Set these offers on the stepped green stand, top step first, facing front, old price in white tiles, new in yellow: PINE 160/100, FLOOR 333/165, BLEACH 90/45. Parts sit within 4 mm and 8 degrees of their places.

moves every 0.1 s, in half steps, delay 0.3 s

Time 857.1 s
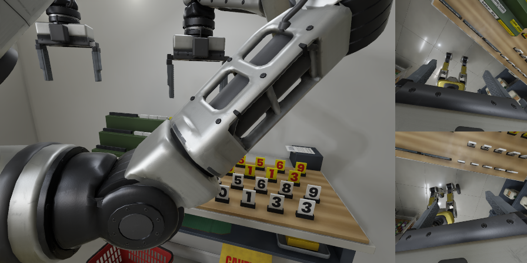C516 R500507366500600500599500513110e537476308 L419499379500600500599500514110e380465322

hold
R500496500 L500496500
R500484500e500484500 L500484500e500484500
R500468500e500468500 L500468500e500466500
R500456500e500456500 L500456500e500458500
R500448500e497454500 L500448500e504458502
R500448500e497454500 L500448500e504458502
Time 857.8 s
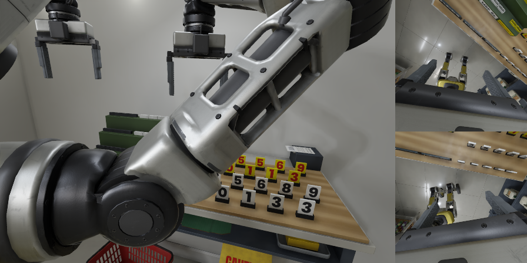C516 R501504366500600500599500513110e537475308 L419497380500600500599500514110e380464322

R500456500e500456500 L500456500e500458500
R500460500e500458500 L500460500e498458501
R500458500e500458500 L500458500e500458500
R500458500e500458500 L500458500e500458500
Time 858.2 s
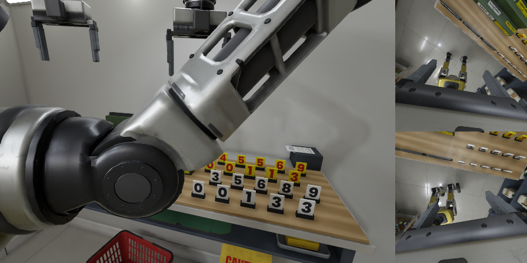C516 R501494366500600500599500513110e537465308 L419486379500600500599500514110e381454323

R500460500e500458500 L500460500e500458500
R500462500e502460499 L500462500e497458500
R500470500e504462499 L500470500e496456498
R500484500e506476500 L500484500e496468498
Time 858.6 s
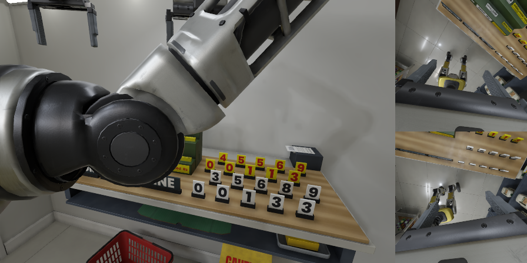C516 R500485366500600500599500513110e537456308 L419477379500600500599500514110e381445323

hold
R500500500
hold
hold
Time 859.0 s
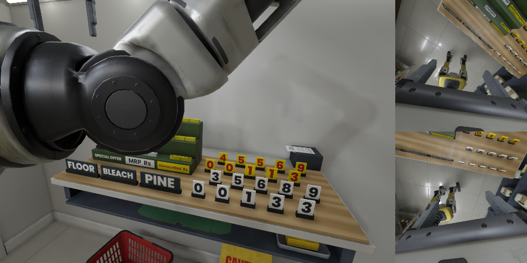C516 R500479366500600500599500513110e537448308 L419472379500600500599500514110e380437322

hold
B500500505
B500500516
B500500525
B500500522
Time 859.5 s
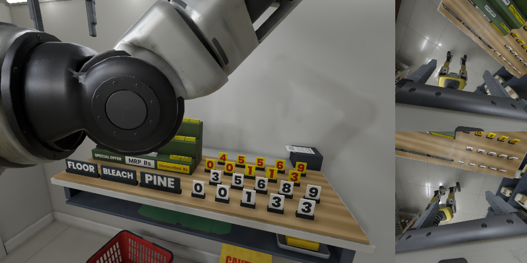C516 R500480366500600500599500513110e538448308 L419472379500600500599500514110e380437322

B502500510
B511500501
B525500498
B540500499
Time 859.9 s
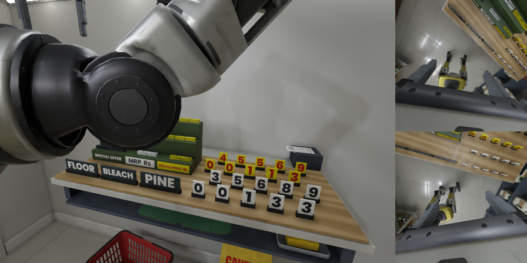C516 R495479370500600500598500519110e536448314 L413472379500600500598500520110e377437319

B551500500
B558500500
B560500499
B557500499
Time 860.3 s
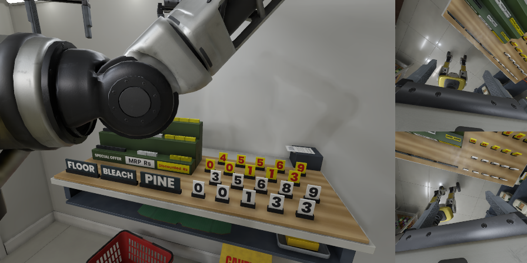C516 R493479381500600501598500519110e534448324 L411471390500600501598500519110e376437329

B550500500
B539500500
B526500500
B511500499
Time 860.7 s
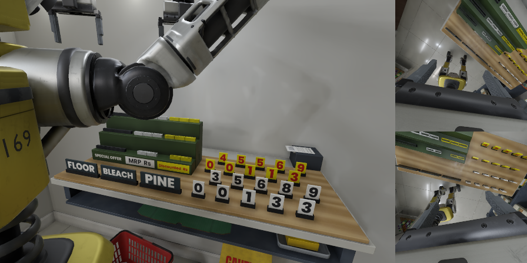C516 R488480407500600500598500519110e529448348 L406472416500600500598500519110e371437353

B503500491
B503500475
B507500458
R503502503 L502502506 B510499445
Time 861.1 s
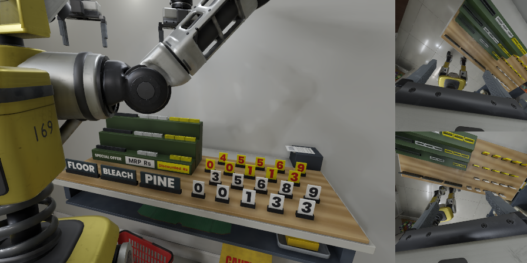C516 R487480416500600500598500519110e527448361 L405472426500600500598500519110e368437366

B512499438
B513499438
B511500445
B508500458
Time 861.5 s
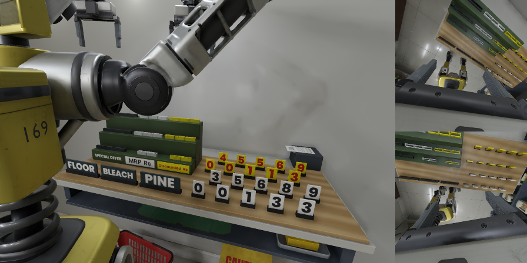C516 R498480409500600500600500505110e530448351 L418472430500600500600500506110e373437374

B505500475
hold
R498500501 L497498500
hold
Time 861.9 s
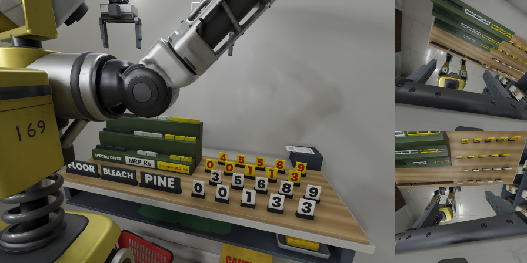C516 R509480401500600500600500490110e532448338 L433472434500600500600500491110e381437386

hold
hold
R505506488500506500460 L503514503500496500460
R511512472498514501460 L502534506500490500460e483506517
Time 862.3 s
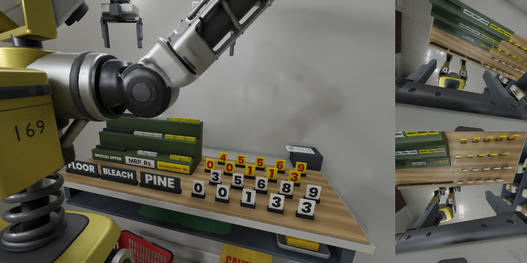C516 R509479401500600500599500490110e532448337 L433471434500600500600500490110e382437387

R520522453498524504460 L505558509499482498460e472514532
R527532442498532504460 L508578512499474498460e472520538
R534540439497536503466e522544436 L509594513499470498460e480522535
R537546442497536503500e505532429 L512602514499468498460e491518529
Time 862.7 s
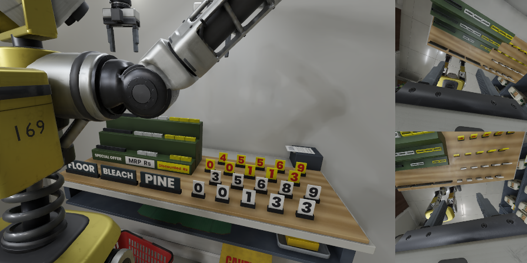C516 R511481397499600500599501483069e534450334 L434476434500600500600500495070e381437389

R538550446497536503500e493524427 L512604511499466498460e501516523
R539554453497536503500e485518431 L513604510499466498500e508518522
R541560459497536503500e487524440 L517604507499468498482e506528532
R541564465497536503500e494528450 L518602503499468498500e509530532
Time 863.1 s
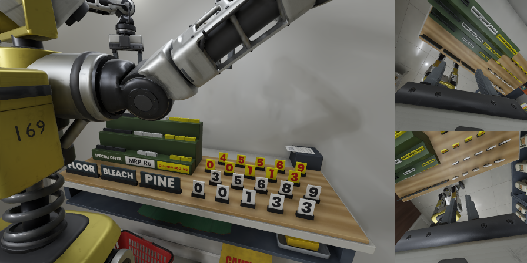C516 R518491385496600499591503458022e538459321 L436497437501600499598499518055e376442396

R540566470495538504500 L523600493497468497500e521524521
R540568476495538504500 L528600484499466498500e525526520
R538572483497536503500 L535594473499466498500e527530522
R535574488497536503500e499518480 L540588463499468498500e536526514
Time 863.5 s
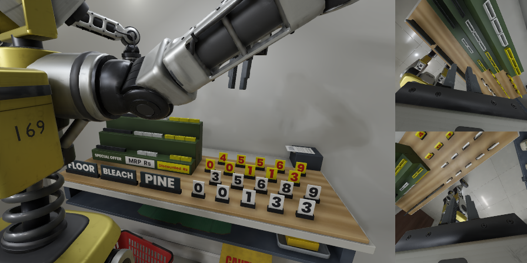C516 R527504376493600499576504435022e536464308 L440519438502600498591499542022e378447402

R532576491497536503500e502518487 L542580453499468498500e539526511
R529578496497536503500 L547576444499466498500e539528511
R524578500497536503500 L550570438499466498500e539534514
R521580503497536503500 L552564434499466498500e539540514
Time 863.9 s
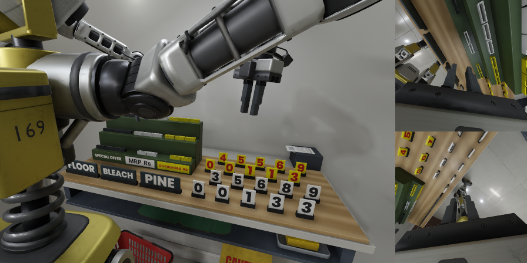C516 R535519373490599499555504416022e535469302 L447540432504600497578499563022e385453406

R518580506498536501500 L552560432497466497500e540544513
R513580510500536503500 L552558429497466497500e543546510
R509580511498536504500 L552558429499466498500e548550506
R506582513497538503500 L551558430499468498500e549556502
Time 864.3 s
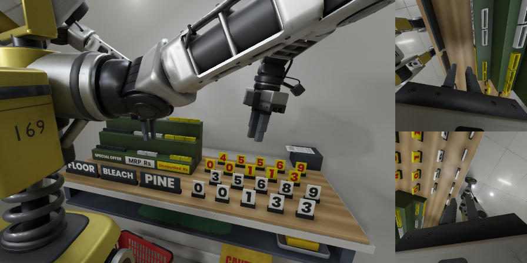C516 R540537373487599499530503405022e536470302 L458554418505600498560499580022e394460409

R503582513497538503500e520506536 L546554437499470498500e545556501
R500580513500536503500 L539546448499474498500e537552500
R498578510500534503500 L525536465499480498500e521546506
R497574508497532503500 L514524483499486498500e506540510
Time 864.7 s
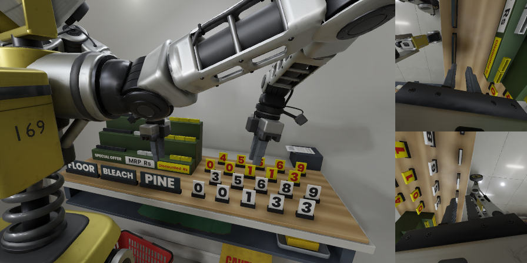C516 R542555375485599502502502400022e540472308 L469567403507600498539499592022e404471410

R498556504498524501500 L506512495
R498534501500516500500 L500504500
R500514500
hold
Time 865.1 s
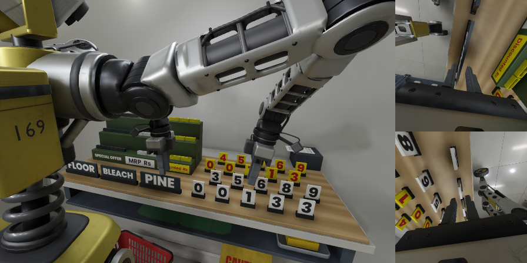C516 R541571377483598504478500403022e545475315 L474574396508600498527500596022e409482411

R500500500500500500500
hold
L500502500
L500516500e500518506
L498532501e498532510
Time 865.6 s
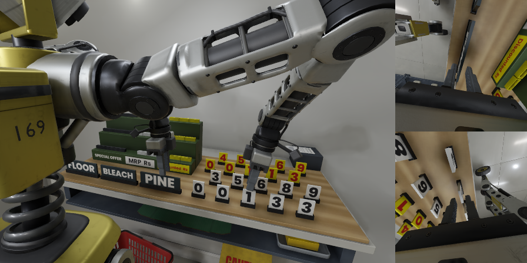C516 R541574377483598505473500404022e546477317 L474574396508600498527500596022e409482411

L500532503e499534508
L501524502e500526506
L500512500
L499504498
